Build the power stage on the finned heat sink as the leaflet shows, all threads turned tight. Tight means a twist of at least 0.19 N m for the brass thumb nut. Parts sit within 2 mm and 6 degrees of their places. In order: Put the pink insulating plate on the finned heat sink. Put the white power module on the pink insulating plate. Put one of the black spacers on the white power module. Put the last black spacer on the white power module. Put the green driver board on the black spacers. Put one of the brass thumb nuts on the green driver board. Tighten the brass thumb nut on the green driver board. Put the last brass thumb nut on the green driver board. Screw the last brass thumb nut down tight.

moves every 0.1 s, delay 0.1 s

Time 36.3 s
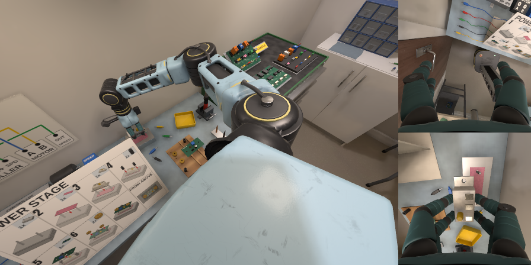C556 R429641347501600499441501581028t519477630i519522630m481522631r481478630e502562351 L370556190500600500550500587112t519566631i519434631m481434631r481566631e422526138 E440556

R502512500
R501506500
hold
hold
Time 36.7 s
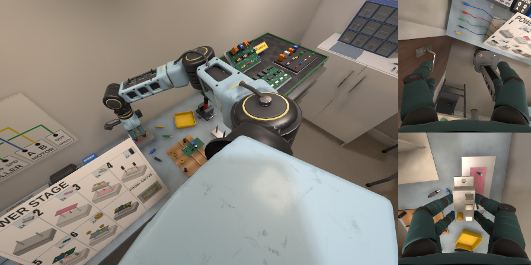C556 R429645347500600499441501580028t519477630i519522630m481522631r481478630e501564350 L370557190500600500550500587112t519566631i519434631m481434631r481566631e422526138 E440556

hold
R502499500
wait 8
R502499500
hold
hold
R499499502
R495499505
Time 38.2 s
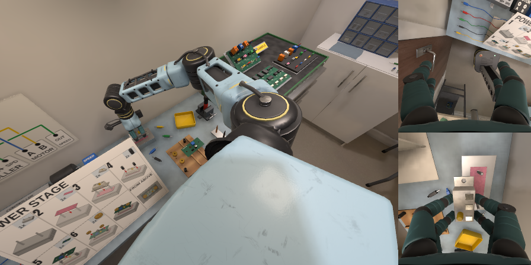C556 R429645348500600499441501580028t519477630i519522630m481522631r481478630e502565350 L370557190500600500550500587112t519566631i519434631m481434631r481566631e422526138 E440556

R488500510
R484500513501501501500
R484500513
R487499511
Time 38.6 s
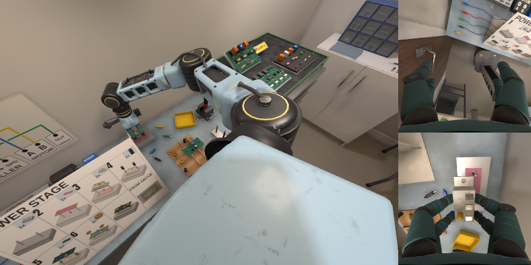C556 R426645350501600499441501581028t519477630i519522630m481522631r481478630e498565349 L370557190500600500550500587112t519566631i519434631m481434631r481566631e422526138 E440556

hold
R497499503
R500501501
R501504500
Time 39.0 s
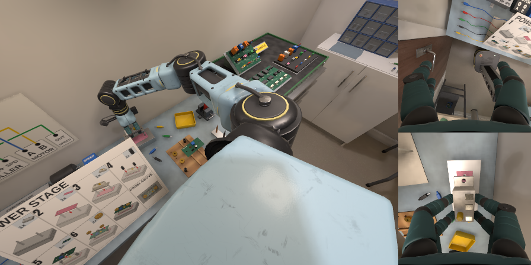C556 R422645353500600500441500581028t519477630i519522630m481522631r481478630e495566347 L370557190500600500550500587112t519566631i519434631m481434631r481566631e422526138 E440556

R501506500
R501506500
R501506500
R501506499
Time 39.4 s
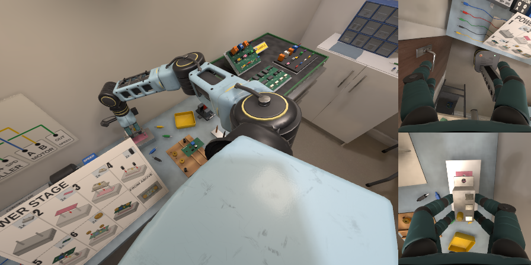C556 R422647353500600500441500581028t519477630i519522630m481522631r481478630e495567347 L370557190500600500550500587112t519566631i519434631m481434631r481566631e422526138 E440556

R502505499
hold
R501501500
R501500500
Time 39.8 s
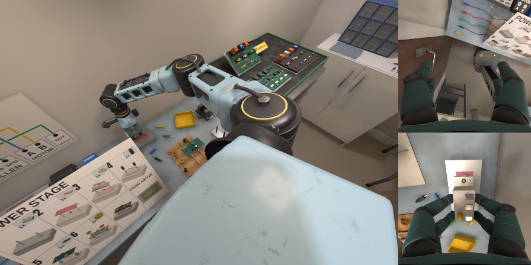C556 R422649353500600500441500581028t519477630i519522630m481522631r481478630e495568346 L370557190500600500550500587112t519566631i519434631m481434631r481566631e422526138 E440556

hold
hold
R501502500
R501505500
R501511500e493503495
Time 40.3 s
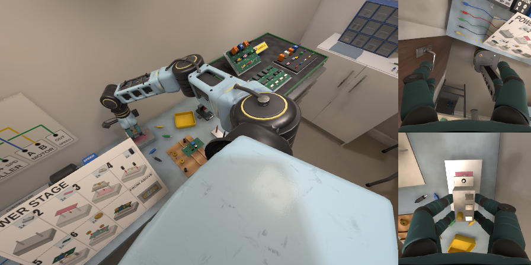C556 R422650353500600500441500581028t519477630i519522630m481522631r481478630e494568346 L370557190500600500550500587112t519566631i519434631m481434631r481566631e422526138 E440556

R502516500
R502519500
R501519499500500500500
R501516500
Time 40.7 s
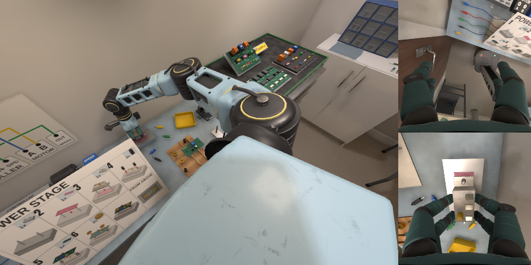C556 R422655353500600500441500581028t519477630i519522630m481522631r481478630e493570345 L370557190500600500550500587112t519566631i519434631m481434631r481566631e422527138 E440556

R501511500t500510497i500483494m500482493r500519493
Rt500503499i500494498m500494498r500506498
R502502500t500499500i500501500m500501500r500499500
Rt500497500i500503500m500503500r500497500
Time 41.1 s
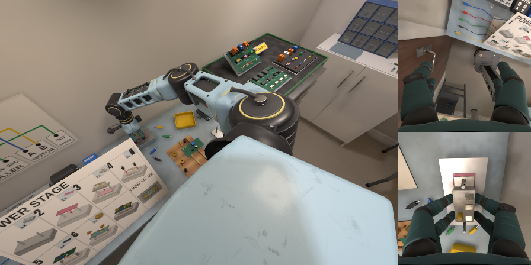C556 R422660353500600500441500581029t519477630i519522630m481522631r481477630e492572343 L370557190500600500550500587112t519566631i519434631m481434631r481566631e422527138 E440556

Rt500496500i500504500m500504500r500496500
hold
Ri500504500m500504500r500497500
R501500500t500498500r500497500
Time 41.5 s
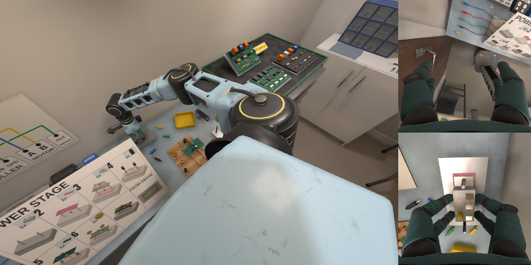C556 R422660353500600500441500581037t519473630i519526630m481526631r481473631e492573343 L370557190500600500550500587112t519566631i519434631m481434631r481566631e422527138 E440556

Rt500498501i500503501m500503501
hold
hold
R501494499i500501500m500501500
R502488499t500505500i500495500m500494500r500504501
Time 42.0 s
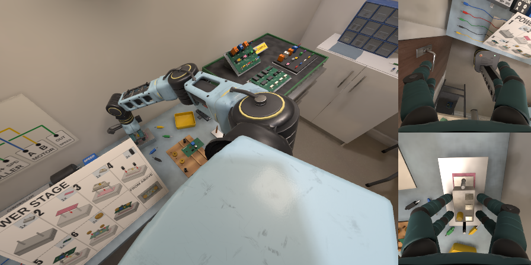C556 R422660353500600500441500581043t519470631i519529631m481530631r481471630e491573343 L370557190500600500550500587112t519566631i519434631m481434631r481566631e422527138 E440556

R504476500
R509469500t500505500i500495500
R522471501500499500500t500504500i500495500m500496500r500505500
R537479501500498500500t500507498i500489497m500489497r500511497
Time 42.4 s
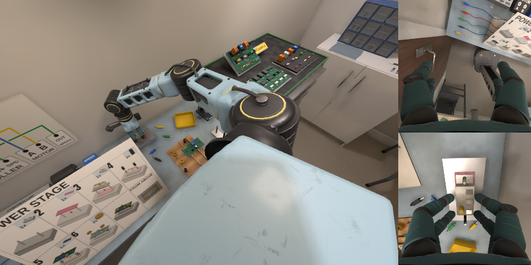C556 R423654353500600500441500581034t519475631i519525631m481525631r481474631e494570345 L370557190500600500550500587112t519566631i519434631m481434631r481566631e422527138 E440556

R553489502499497500500t500502500i500498500m500498500r500503500e549486521
R565495502499496500500t500507498i500489497m500488496r500511497e557487519
R572498502t500498501i500503501m500503501r500497501e562485516
R575500501499496499500r500497501e566488510
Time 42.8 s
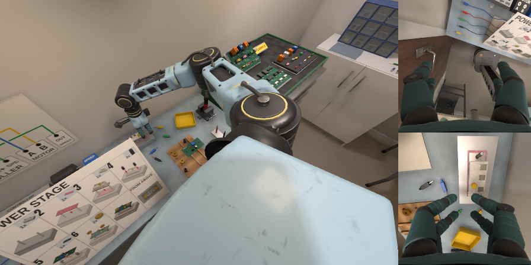C556 R437649354499600501439499579023t519480630i519519630m481519630r481481630e509565352 L370557190500600500550500587112t519566631i519434631m481434631r481566631e422527138 E440556

R576500501499496499500e565488505
R576500501499496499500
R574500502500496499500
R570501501
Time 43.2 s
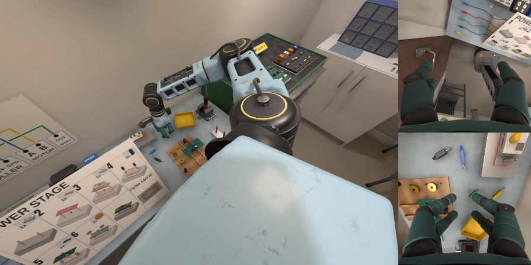C556 R460649355499600500436499577027t519478631i519521631m481521631r481478631e530561355 L370557190500600500550500587112t519566631i519434631m481434631r481566631e421527138 E440556

R560505501499497499500
R546509501
R529514501
R515518500
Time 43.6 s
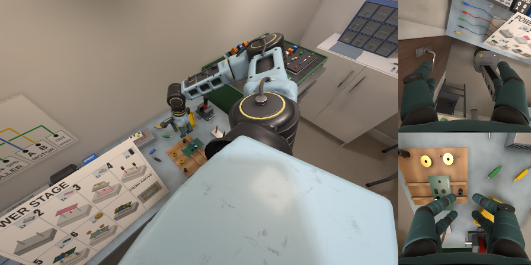C556 R480650355499600500433500574028t519478631i519522631m481521631r481478631e546557352 L370557190500600500550500587112t519566631i519434631m481434631r481566631e421527138 E440556

R506516500
R502512499
hold
hold
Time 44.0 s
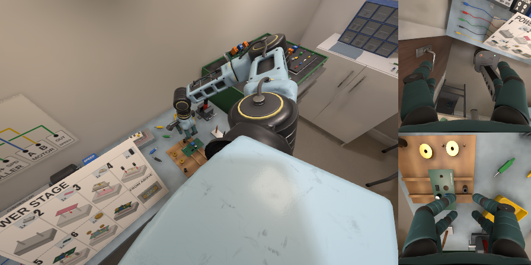C556 R483655355500600499433501574028t519478631i519522631m481521631r481478631e547558352 L370557190500600500550500587112t519566631i519434631m481434631r481566631e421526138 E440556

hold
hold
R501500500
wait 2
R501503500501499500500
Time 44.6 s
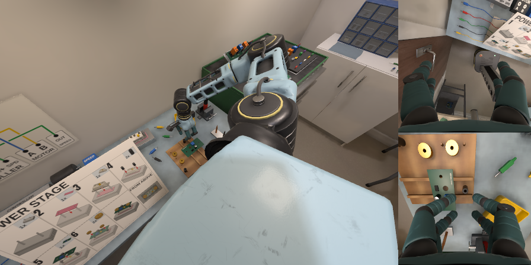C556 R483656355500600499433500574028t519478631i519522631m481521631r481478631e547558352 L370557190500600500550500587112t519566631i519434631m481434631r481566631e421526138 E440556

R501508501
R500516501
R500522500
R500523500
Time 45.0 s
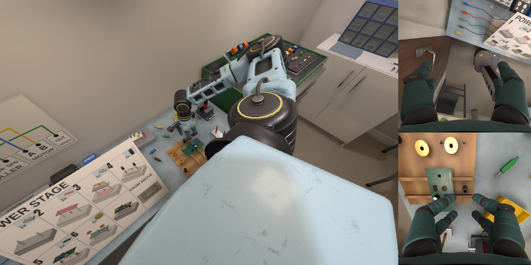C556 R483658356500600500432500574028t519478631i519522631m481521631r481478631e546559352 L370557190500600500550500587112t519566631i519434631m481434631r481566631e421527138 E440556

R501520499
R501515499
R501510499
hold
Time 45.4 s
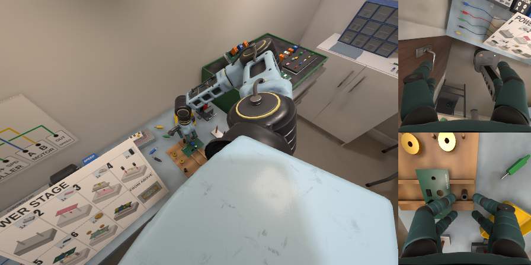C556 R483665356500600500432500574028t519478631i519522631m481521631r481478631e542561353 L370557190500600500550500587112t519566631i519434631m481434631r481566631e421526138 E440556

R501502500
hold
Rt500505500i500496500m500495500r500505500
hold
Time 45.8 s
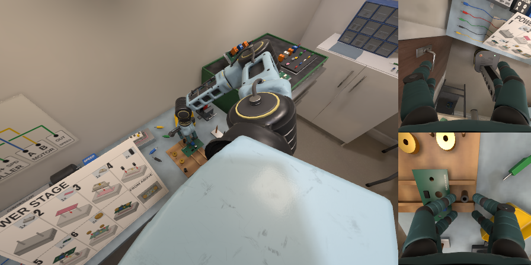C556 R483666356500600500432500574028t519478631i519522631m481521631r481478631e542562353 L370557190500600500550500587112t519566631i519434631m481434631r481566631e421527138 E440556

Rt500505500i500496500m500495500r500505500
Rt500505500i500496500m500495500r500505500
Rt500505500i500496500m500495500r500505500
Rt500505500i500496500m500495500r500505500
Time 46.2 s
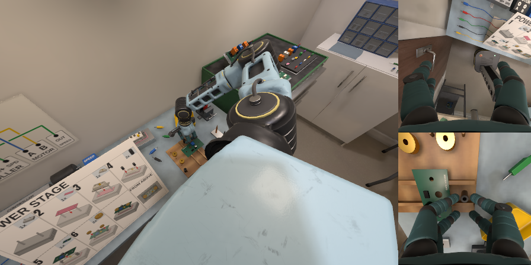C556 R483666356500600500432500574017t519484631i519517631m481516631r481484631e542562353 L370557190500600500550500587112t519566631i519434631m481434631r481566631e421527138 E440556

Rt500505500i500496500m500495500r500505500
Rt500503500i500498500m500495500r500505500
Rt500499500i500501500m500495500r500505500
Rm500495500r500505500
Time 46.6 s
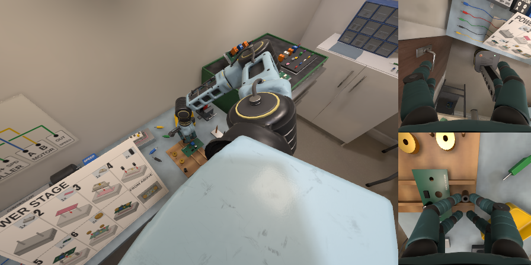C556 R483666356500600500432500574011t519488631i519515631m481510631r481490631e542562353 L370557190500600500550500587112t519566631i519434631m481434631r481566631e421527138 E440556

Rm500495500r500505500
Rt500504499i500495499m500497499r500503499
Rt500507498i500490497m500493496r500507496
Rt500510496i500486494m500488493r500512493
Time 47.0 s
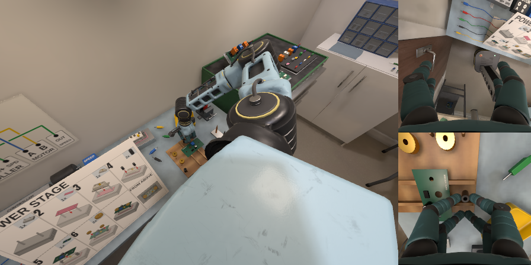C556 R483666356500600500432500574011t519488631i519515631m481507631r481493631e542562353 L370557190500600500550500587112t519566631i519434631m481434631r481566631e421526138 E440556

Ri500486495
Rt500509497
Ri500487495
Rt500507498i500489496m500491496r500509496
